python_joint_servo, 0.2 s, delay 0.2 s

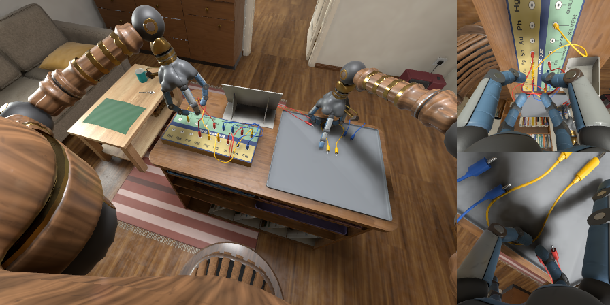R joints 26 84 -105 60 92 -74 -56, 852 -209 11, 0 0 -100, -1 100 0, 15, tips 0 -17 163, 143 0 160, 0 17 162, -146 0 157. L joints 71 73 -75 117 94 -98 -90, 582 320 214, 0 -31 -95, 70 68 -22, 51, tips 0 35 179, 35 0 179, 0 -35 179, -35 0 179. Torso joints 291. Base. Camera 105 24 723, 52 17 -83, 31 -95 0
right.servo_j([0.460, 1.460, -1.825, 1.050, 1.602, -1.289, -0.982])
right.gripper.move(0.015)
right.move_thumb(0.000, -0.017, 0.163)
right.move_index(0.143, 0.000, 0.160)
right.move_middle(0.000, 0.017, 0.162)
right.move_ring(-0.146, 0.000, 0.157)
left.servo_j([1.239, 1.275, -1.313, 2.036, 1.642, -1.707, -1.564])
left.gripper.move(0.051)
left.move_thumb(0.000, 0.035, 0.179)
left.move_index(0.035, 0.000, 0.179)
left.move_middle(0.000, -0.035, 0.179)
left.move_ring(-0.035, 0.000, 0.179)
torso.move(0.291)
base.move(0.000, 0.000, 0.000)

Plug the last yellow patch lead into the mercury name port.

right.servo_j([0.451, 1.445, -1.827, 1.030, 1.596, -1.284, -1.003])
right.move_index(0.146, 0.000, 0.157)
right.move_middle(0.000, 0.018, 0.162)
left.servo_j([1.220, 1.268, -1.211, 1.827, 1.766, -1.717, -1.730])
